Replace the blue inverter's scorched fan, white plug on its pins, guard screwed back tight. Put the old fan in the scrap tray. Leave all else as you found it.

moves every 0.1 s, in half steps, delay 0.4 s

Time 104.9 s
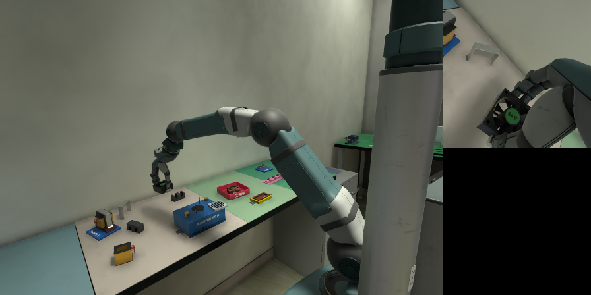C513 R443582455502600492426507567051t514513625i524579625m506580625e534518387

R568510478497508500500
R555514484498506499500
R546516486498506499500
R533516488
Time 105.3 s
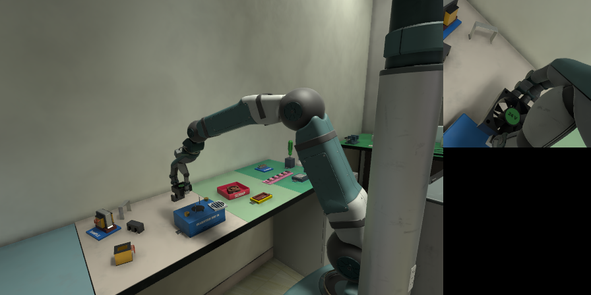C513 R461583448500600491431507572051t514513625i524579625m506580625e548510378

R525512492498504499500
R513508497
Rt506536490m499484496
hold
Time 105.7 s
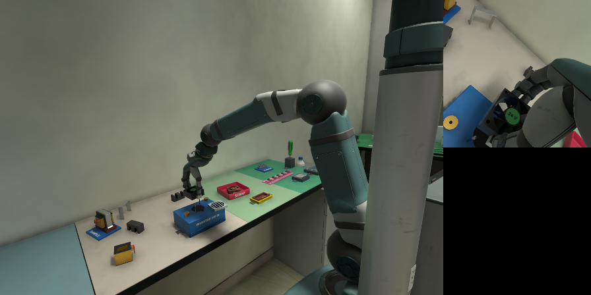C513 R471586445500600490434507575051t514513625i524579625m506580625e555507373

hold
R500500500
R500504500500504503500
R500508500
